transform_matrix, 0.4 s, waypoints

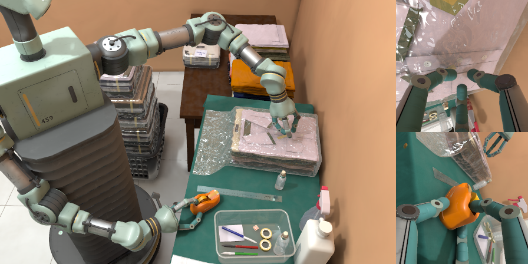R 433 259 32, 3 99 -15, 87 5 49, 41, tips 0 -31 147, 20 11 144, -28 17 147. L 431 698 139, 42 14 -90, 12 97 21, 20, tips 0 18 147, 15 -9 146, -15 -9 147. Camera 938 -85 1101, -55 39 -74, 58 81 0
right matrix: -0.492 0.870 0.030 0.433 0.149 0.050 0.988 0.259 0.858 0.490 -0.155 0.032; gripper: 0.041; thumb: 0.000 -0.031 0.147; index: 0.020 0.011 0.144; middle: -0.028 0.017 0.147
left matrix: -0.901 0.122 0.417 0.431 0.198 0.969 0.144 0.698 -0.386 0.212 -0.898 0.139; gripper: 0.020; thumb: 0.000 0.018 0.147; index: 0.015 -0.009 0.146; middle: -0.015 -0.009 0.147

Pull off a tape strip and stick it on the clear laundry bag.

right matrix: -0.493 0.870 0.029 0.433 0.155 0.054 0.986 0.260 0.856 0.490 -0.161 0.032; gripper: 0.027; thumb: -0.001 -0.014 0.140; index: 0.018 0.008 0.144; middle: -0.011 -0.002 0.137
left matrix: -0.898 0.121 0.422 0.433 0.202 0.967 0.153 0.700 -0.390 0.222 -0.893 0.135; middle: -0.016 -0.009 0.147
